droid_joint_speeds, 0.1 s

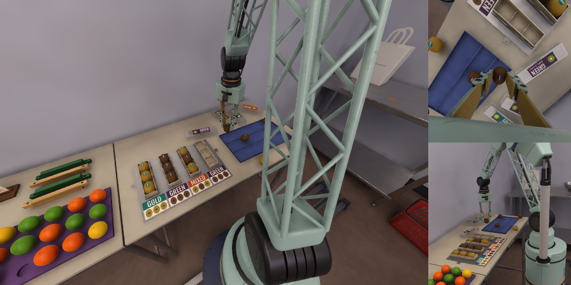R joints 22 21 125 -1 34 39, 568 -218 977, 0 -1 -100, 87 50 -1, 41. Torso joints 63. Base. Head -30 46. Camera 50 170 1493, 60 -35 -72, -50 -87 0

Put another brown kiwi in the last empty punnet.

[-0.21, -0.04, 0.06, 0.00, 0.00, -0.48, 0.78, 0.000, 0.000, 0.000, 0.00, 0.00, 0.00]
